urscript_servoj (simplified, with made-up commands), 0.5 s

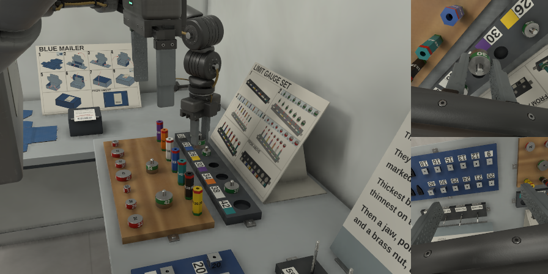R joints 134 27 -89 143 -68 39 -146, 312 -155 386, 0 0 -100, 0 100 0, 110. L joints 93 27 -112 90 -70 3 88, 550 227 101, -1 0 -100, 91 42 -1, 29. Torso joints 843. Base. Camera 172 -652 540, 37 83 -41, 92 -40 3
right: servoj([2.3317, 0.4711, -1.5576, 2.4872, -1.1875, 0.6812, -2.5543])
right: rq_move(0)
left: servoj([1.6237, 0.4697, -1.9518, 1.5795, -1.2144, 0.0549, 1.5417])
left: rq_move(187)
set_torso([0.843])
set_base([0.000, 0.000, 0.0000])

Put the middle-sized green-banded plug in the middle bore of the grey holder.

right: servoj([2.3324, 0.4717, -1.5562, 2.4896, -1.1857, 0.6820, -2.5511])
left: servoj([1.5115, 0.3696, -2.0015, 1.2359, -1.1236, 0.0920, 1.3323])
left: rq_move(255)
set_base([0.000, 0.000, 0.0004])
